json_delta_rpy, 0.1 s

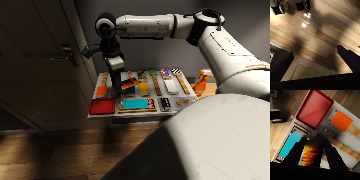R 475 -228 102, 2 0 -100, 98 -22 2, 55. L 405 245 254, 0 0 -100, 0 100 0, 128. Base. Head -40 46. Camera 131 -52 461, 53 -45 -72, -65 -76 0

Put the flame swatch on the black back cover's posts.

{"right": {"position": {"x": -18.8, "y": 0.3, "z": -1.3}, "rotation": {"roll": -0.1, "pitch": -0.2, "yaw": -6.6}, "grip": 0.35}}
